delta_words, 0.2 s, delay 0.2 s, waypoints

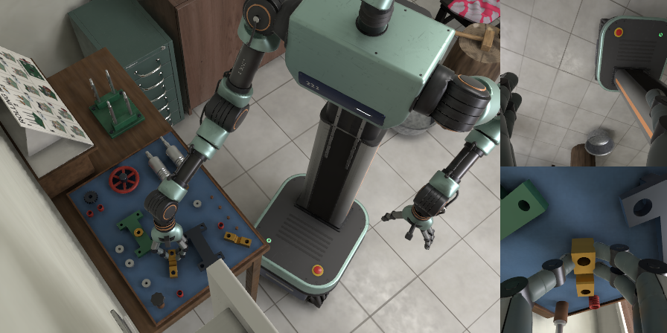R -204 1608 531, 4 96 -27, 99 0 15, 15, tips 0 -16 145, 12 15 146, -12 17 147. L 515 1573 600, 0 100 0, -84 0 54, 126, tips 0 75 145, 12 -74 147, -12 -74 147. Base. Camera 2446, 2 89 46, 100 -2 0

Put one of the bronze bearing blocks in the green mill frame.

R left 37 up 72 away 41 cw 10 close 14t500521490i500484494m500482493 L away 1 tipaway 0 B500500501
